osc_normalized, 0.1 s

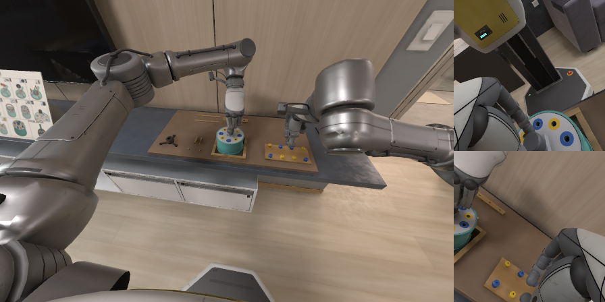R 517 -122 168, 0 1 -100, 100 0 0, 3, tips 17 37 122, 18 65 124, 7 47 80, -11 43 71. L 614 71 117, 2 0 -100, 98 18 2, 13, tips 15 -29 134, 16 -69 136, 7 -49 67, -11 -46 60. Base. Head 9 45. Camera 136 11 481, 69 11 -71, 15 -99 0

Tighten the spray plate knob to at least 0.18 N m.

[0.000, 0.000, 0.000, 0.000, 0.000, 0.000, 0.95, 0.000, 0.000, 0.000, 0.000, 0.000, 0.000, 0.000, 0.000, 0.000, 0.000, 0.000, 0.000, 0.003, 0.001, -0.001, 0.004, 0.001, 0.325, 0.72, -0.001, 0.007, 0.002, -0.001, -0.008, 0.002, 0.000, 0.000, 0.000, 0.000, 0.000, 0.000, 0.000, 0.000, 0.000, 0.000, 0.000]
